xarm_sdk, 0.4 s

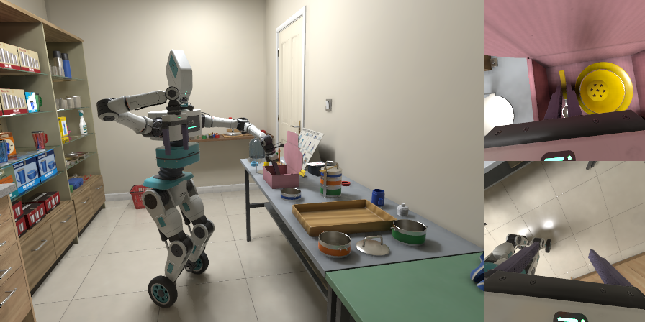R 325 -391 312, 0 0 -100, 0 -100 0, 128. L 602 307 20, 25 17 -95, 56 -83 0, 11. Base. Camera 1167 -1511 558, -41 89 -22, 91 41 -3
right.set_servo_cartesian([325.0, -390.6, 312.2, -180.0, -0.1, -0.1])
right.set_gripper_position(850)
left.set_servo_cartesian([601.7, 306.5, 20.4, -179.9, -17.9, 33.7])
left.set_gripper_position(75)
base.move(0.0, 0.0, 0.0)

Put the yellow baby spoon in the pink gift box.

right.set_servo_cartesian([324.9, -390.6, 312.1, -180.0, 0.0, -0.1])
left.set_servo_cartesian([601.4, 306.6, 20.5, -179.9, -17.9, 33.7])
left.set_gripper_position(141)
base.move(0.3, -0.1, 0.0)
